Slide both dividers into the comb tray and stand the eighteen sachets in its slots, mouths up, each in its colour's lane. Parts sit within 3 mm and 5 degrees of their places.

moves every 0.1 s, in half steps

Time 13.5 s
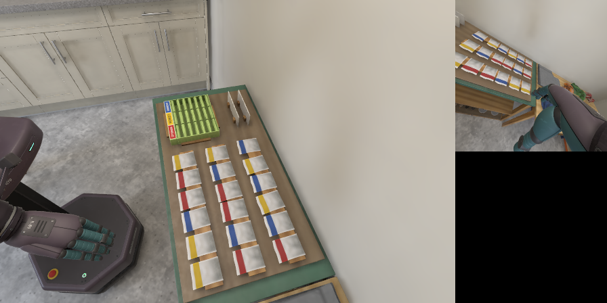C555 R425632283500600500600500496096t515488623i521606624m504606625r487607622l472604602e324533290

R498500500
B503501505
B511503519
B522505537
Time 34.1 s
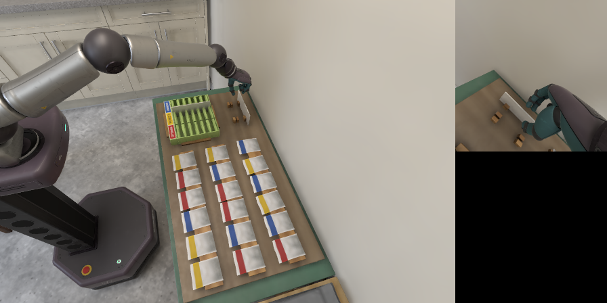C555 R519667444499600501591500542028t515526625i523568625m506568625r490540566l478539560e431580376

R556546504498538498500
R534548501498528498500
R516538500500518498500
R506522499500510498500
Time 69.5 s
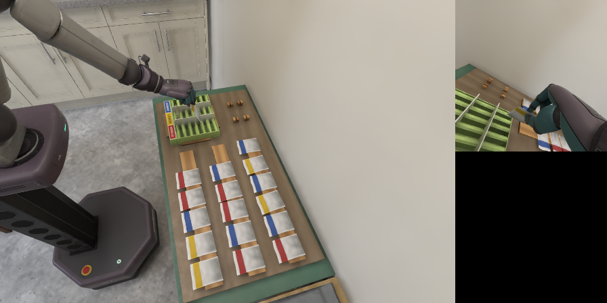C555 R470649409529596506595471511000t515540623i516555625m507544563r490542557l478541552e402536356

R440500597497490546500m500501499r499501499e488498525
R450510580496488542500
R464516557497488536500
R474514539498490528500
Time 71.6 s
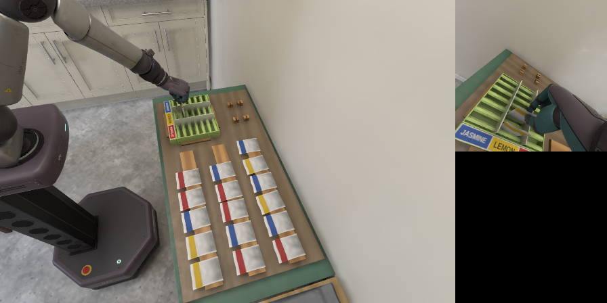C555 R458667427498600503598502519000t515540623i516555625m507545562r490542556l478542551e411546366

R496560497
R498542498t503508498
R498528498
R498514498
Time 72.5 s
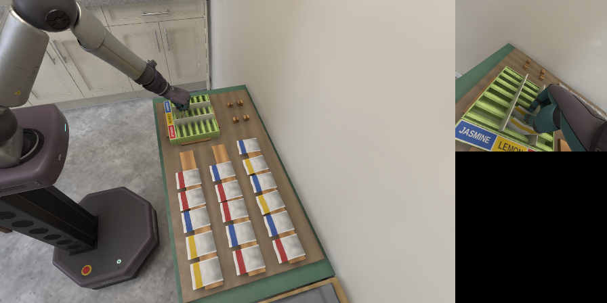C555 R458677427498600503598502519000t516541624i516555625m507545562r490542556l478542551e415552370

Rt499500500
Rt500501500i500502500
Rt501501500i500502500
Ri500502500
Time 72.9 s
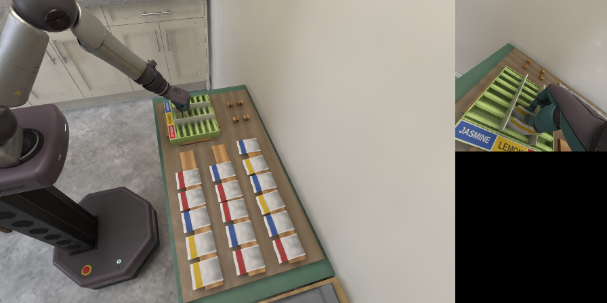C555 R458677427498600503598502519000t516540624i516559625m507545562r490542556l479542551e415552370

Ri499502500
Ri499502500
Ri499502500
Ri500502500
Ri501503500
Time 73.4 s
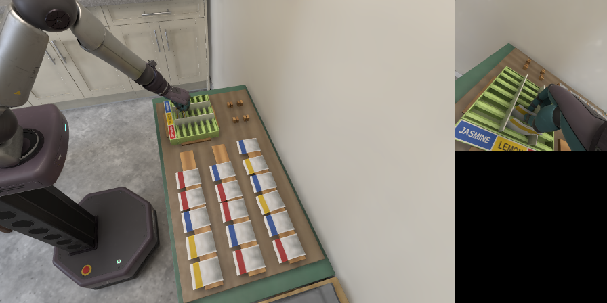C555 R458677427498600503598502519000t516541624i515562625m507545562r490542556l479542551e415552370

hold
Ri501503500
Ri501503500
hold
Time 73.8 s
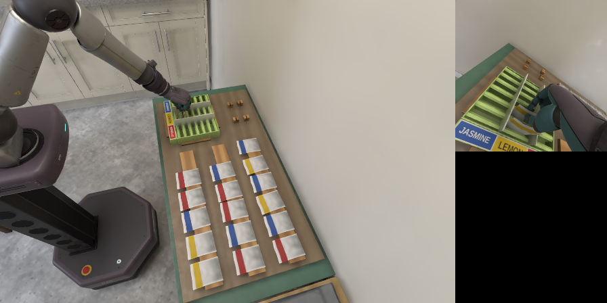C555 R458677427498600503598502519000t516541624i517565625m507545562r490542556l479542551e415551370

R500490498i501502500
R500476498i502502500
R501450496i502502500
R501422494500502498500i502503500
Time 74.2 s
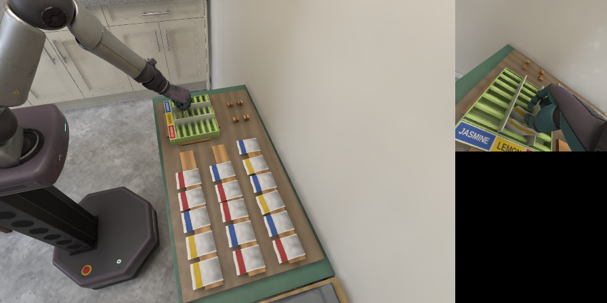C555 R458674427498600503598502519001t516541624i519568625m507545562r490542556l479542551e414550369

R517410482501504490500i502503500
R544420464503508478500i502503500
R571446443503512464500
R588472432504512456500
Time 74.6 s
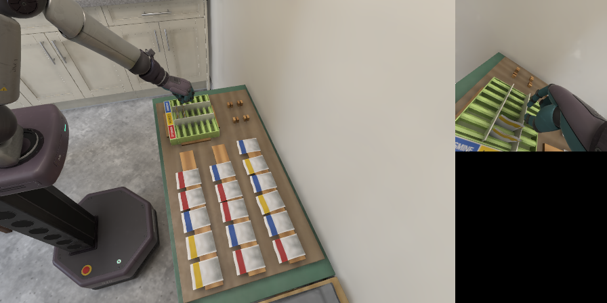C555 R462662424505600504599495516002t516541624i521571625m507545562r490542556l479542551e408543365

R598492425505510452500
R602504424507506450500e554540475
R604514422507502449500e571556470
R606520422507500449500e580568465
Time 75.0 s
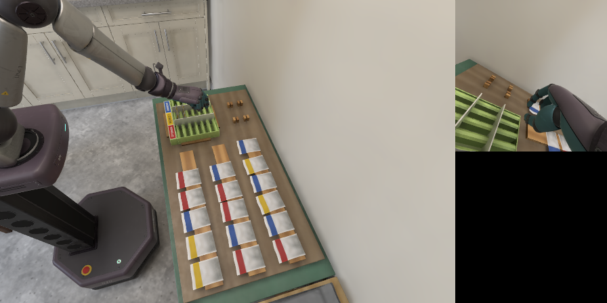C555 R479661412530595505595470510002t516541624i521571625m507545562r490542556l479542551e414547362

R606530422505496450500
R604540422505494450500
R602554424504490454500
R595572429506486460500
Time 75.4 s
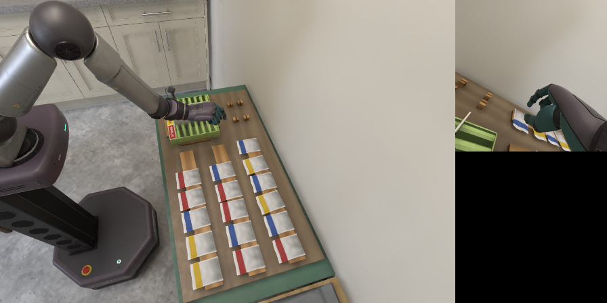C555 R499666398557582508581443511002t516541624i521571625m507545562r490542556l479542551e427561356

R582584437504484470500
R566592447503484478500
R548584462502484486500
R532568474501486492500
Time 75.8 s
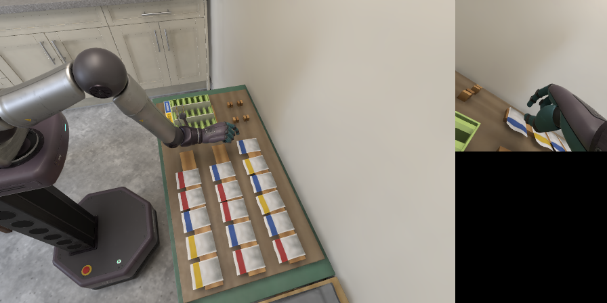C555 R512680390566573515571432516002t516541624i521571625m507545562r490542556l479542551e437579351

R518546484
hold
hold
hold
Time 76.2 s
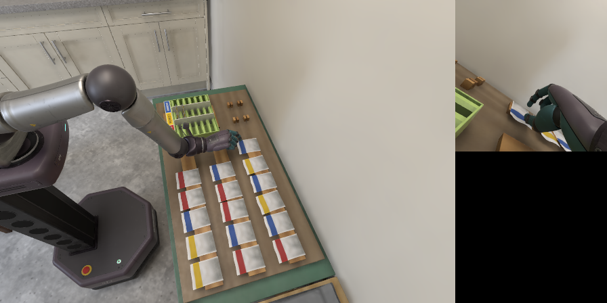C555 R514686388567572518570431519002t516541624i521571625m507545562r490542556l479542551e439585350

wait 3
R500498500
hold
hold
R498498500
hold
hold
R502506500t499486500i495495500m499498512r500498510l501498508
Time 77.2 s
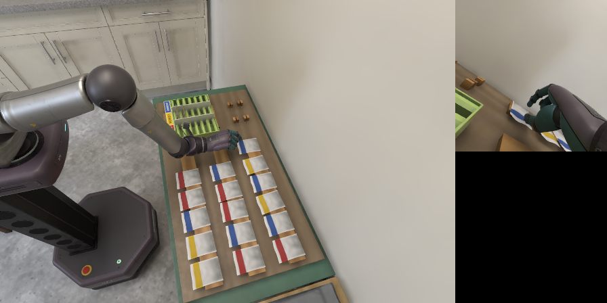C555 R514686388567572518570431519002t516541624i521571625m507545562r490542556l479542551e439585350

R504516501
R510526503l501498507
R512530504i498498500r500500502l500500502
R516524504500498498500r500500501l500500501
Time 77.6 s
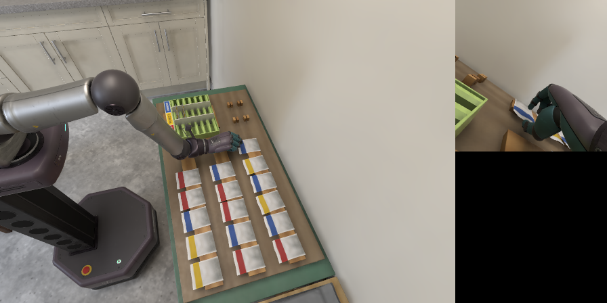C555 R516690389567572518570431519013t515527624i516567625m506543574r490540566l479539559e440589351

R520518505
R523510505
R525504506502500500500
R518500505
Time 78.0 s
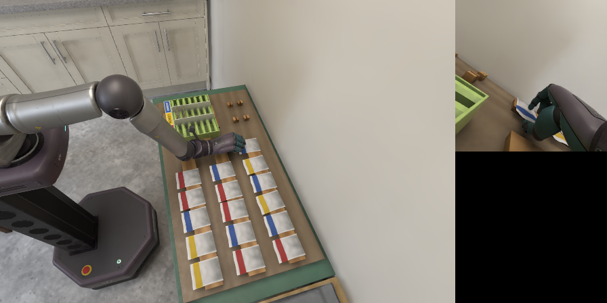C555 R520692390567572519569430519013t515527624i515567625m506543574r490540566l479539560e441592351

hold
hold
hold
R500494500t500503501i500495500
R500488500
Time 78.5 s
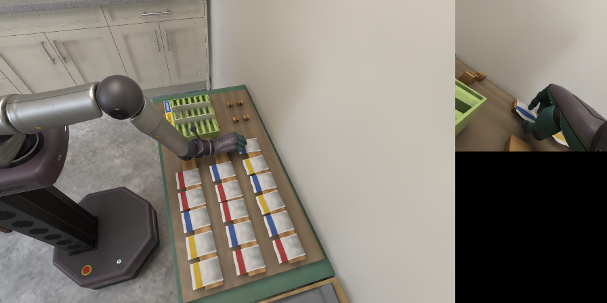C555 R521691390567572519569430519011t515528624i516565626m506543574r490540566l479539560e441593351

R498484500t500504500i500495500
R498482498t500505500i500494500
R498484498t500505500i500495500
R500484498t500504500i501494500
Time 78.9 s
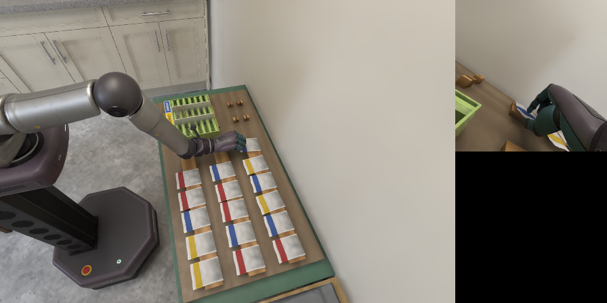C555 R521689390567572519569430519004t515533625i516559626m506543574r490540566l479539560e440591351

R500484500t500505500i501494500
R500484500t500502499i501497499
R500484500t500506498i501494497m500500499r500500499l500500499
R500484500t501510496i502490495m501500497r500500497l500500497
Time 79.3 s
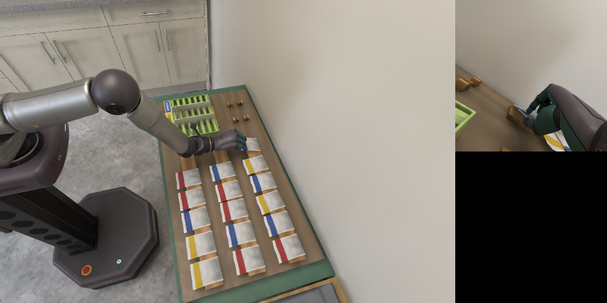C555 R521687390567572519569430519000t515535624i517556625m506543574r490540566l479539560e440589351

R502476500t501511496i501490496l501500497
R502464502500502502500m500500497r500500497
R497438510499504508500m500500497r500500497l501501498
R486414516498508516500t501507498m500500497l501500498
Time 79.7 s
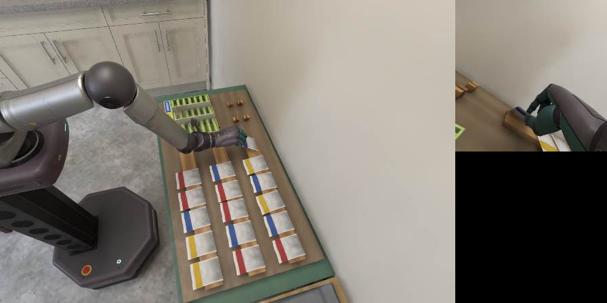C555 R521681391566573518571432518000t515539623i516554625m506544570r490540562l479540556e439584351

R468390528496512526500m500500497r500500497l500500498
R446382537495516534500m500500497r500500497l500500498
R424388552495516536500e410358540
R406402563495514536500m500500497r500501497l500501498
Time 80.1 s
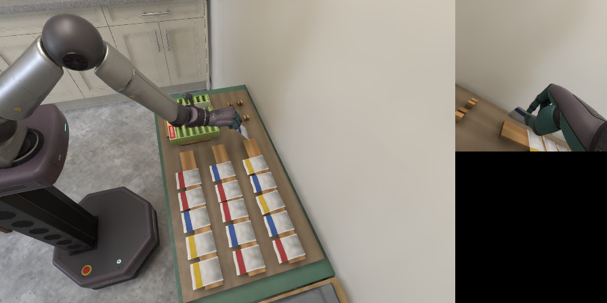C555 R515665396556582512581443514000t515539623i516554625m506544567r490540559l479540554e428563355

R395422572496510532500
R388436577498508528500m500500497l500501498
R384448578499506524500
R382456580499504522500m500501498r500501499l500501499
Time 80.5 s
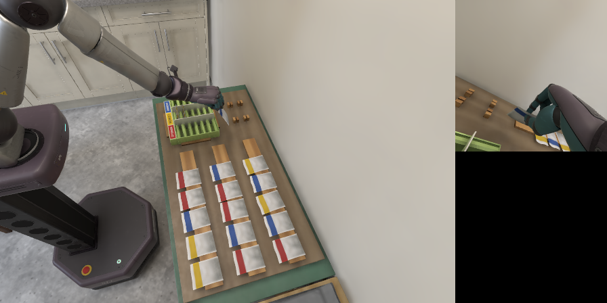C555 R497654408542590508590457510000t515539623i516554625m507544564r490541557l478541552e413547364

R379462582499502520500
R379468582499500520500
R381474582499500522500r500501499e438466526
R381480582497498524500e447472519
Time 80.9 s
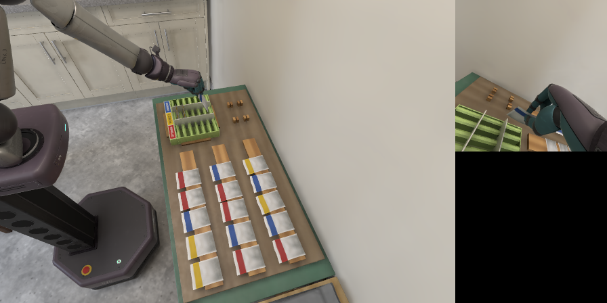C555 R476649423531595507594469510000t515539623i516554625m507545563r490542556l478542551e401540370

R381488584496496530500
R381496584497492534500
R388508581497490538500
R397514574497488538500
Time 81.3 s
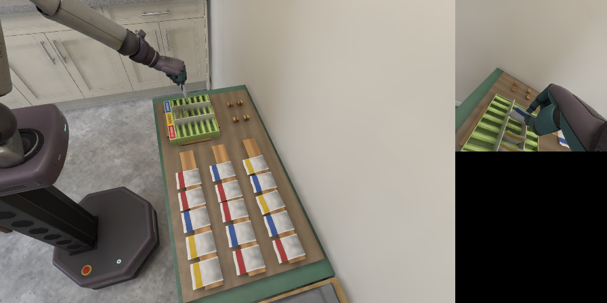C555 R457649436513599506598486514000t515539623i516554625m507545563r490542556l478542551e395537372

R417518557497490534500
R440516542498492528500
R464510523499494518500
hold
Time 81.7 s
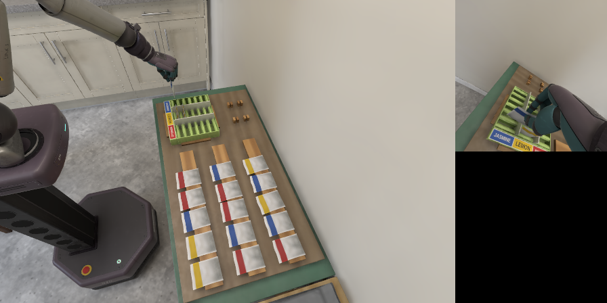C555 R447651443499600505598500519000t515539623i516554625m507545563r490542556l478542551e397538373

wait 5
R499498496
hold
hold
R501520496498498500500
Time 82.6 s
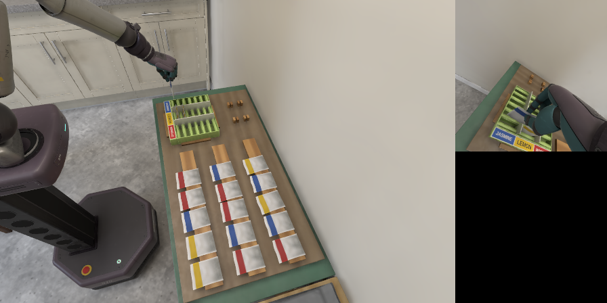C555 R447651443498600505598501519000t515539623i516554625m507545563r490542556l478542551e397538372

R500542498496498497500t502507498
R500568498
R500582498498498498500
R498586498
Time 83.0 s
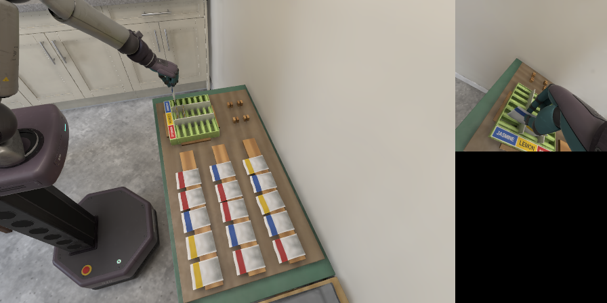C555 R447660443499600503598501520000t516539623i516554625m507545563r490542556l478542551e400542377

R498584498
R498572498
R498560498500500500500
R498542498
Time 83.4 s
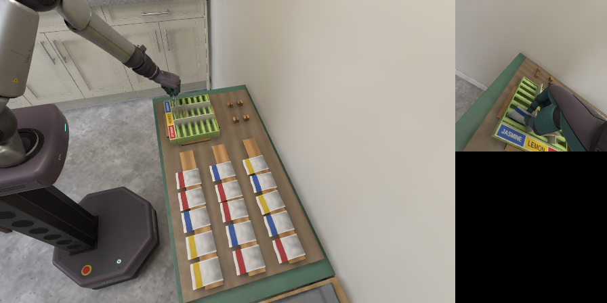C555 R447673443499600503598501521000t516539623i516554625m507545563r490542556l478542551e404549384

R498528498
R498514498
hold
hold
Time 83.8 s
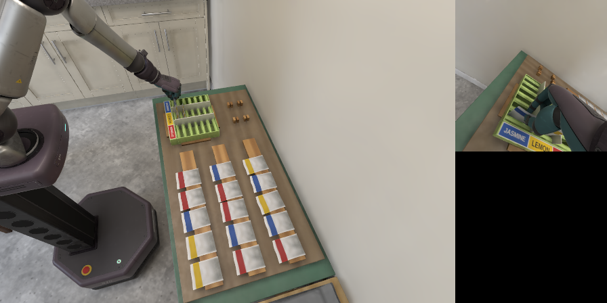C555 R447676443498600503598501521000t516539623i516554625m507545563r490542556l478542551e406551386

hold
Rt500501500i500502500l501500500
Rt501500500
Rt500501500i500502500
Ri499502500
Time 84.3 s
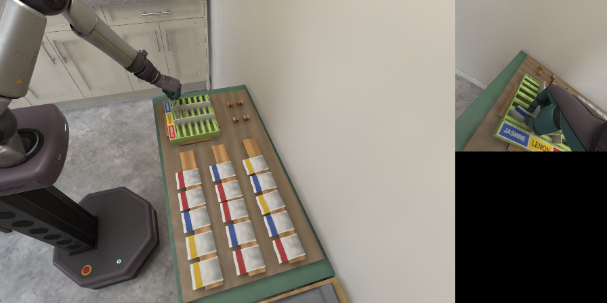C555 R447677443499600503598501521000t516539623i516556625m507545563r490542556l479542551e406551386

Ri500502500
Ri500502500
Rt500500499i500502500
Rt500499500i499502500
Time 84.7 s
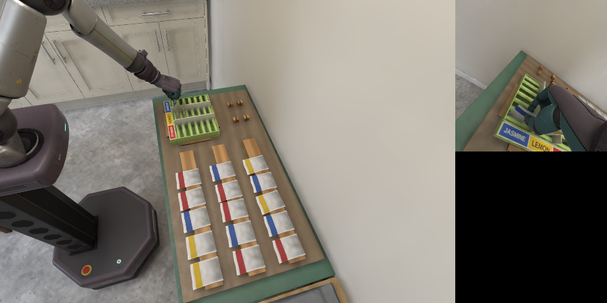C555 R447676443499600503598501521000t516539623i516559625m507545563r490542556l479542551e406551386

Ri499502500
Ri501503500
hold
Rt500501500i501503500
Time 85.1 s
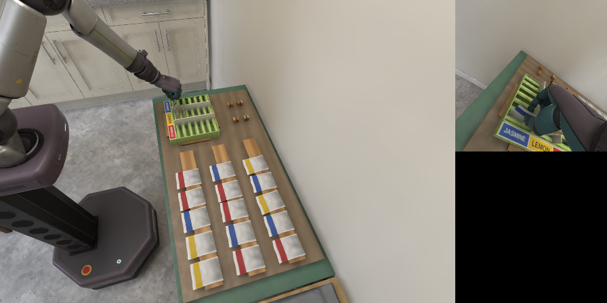C555 R447676443499600503598501521000t516538623i517562625m507545563r490542556l479542551e406551386

Ri501503500
hold
R498490498i501502500
R498476498i501503500
